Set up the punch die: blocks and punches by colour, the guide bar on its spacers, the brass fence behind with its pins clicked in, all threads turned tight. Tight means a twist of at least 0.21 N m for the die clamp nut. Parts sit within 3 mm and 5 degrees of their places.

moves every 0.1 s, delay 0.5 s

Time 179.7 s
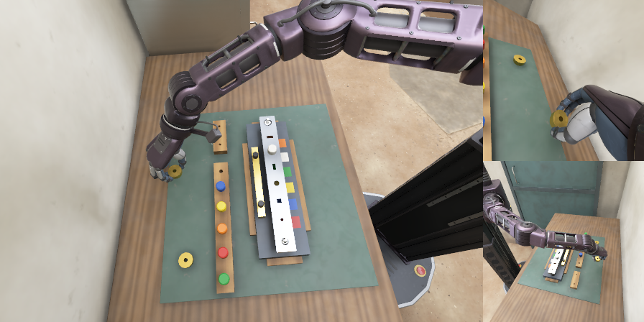C562 R456627313500600501427500432024t512520605i521557605m505556605r492533550l482533545e532566353

R541495527500481499500
R541497527500481499500
R542498527500481499500
R543501528500481499500
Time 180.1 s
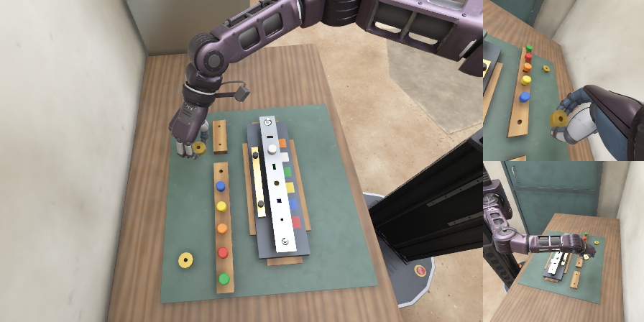C562 R471618323499600501447500415024t513520605i521557605m505556605r492534548l482534543e542563370

R543504528500482499500
R539508526500484499500
R531511521500487499500
R521515513500490499500
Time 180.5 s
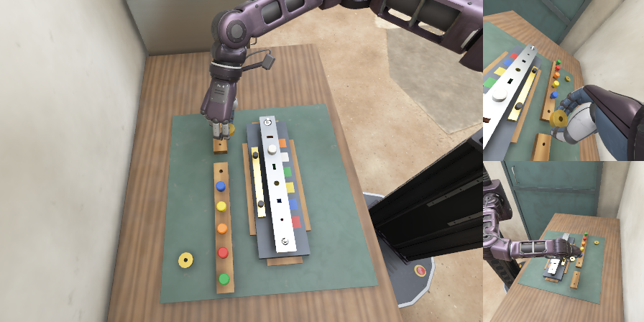C562 R488616334499600500473500404024t513520605i521557605m505556605r492535547l482535542e553563381

R510515506500494500500
R503510501501497500500
R501504500
hold
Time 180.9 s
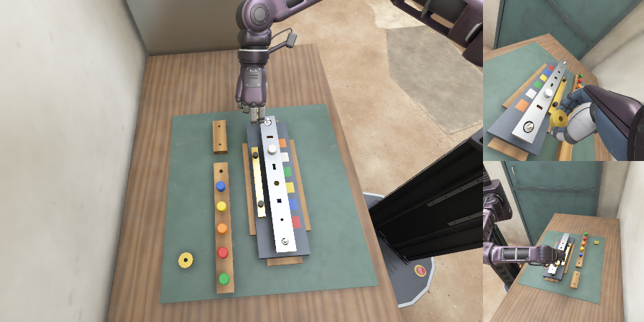C562 R505617345499600500497500400024t513520605i521557605m505556605r492535547l482535542e565562388

hold
R500499497500501499500
R499500496500503498500
R499502496
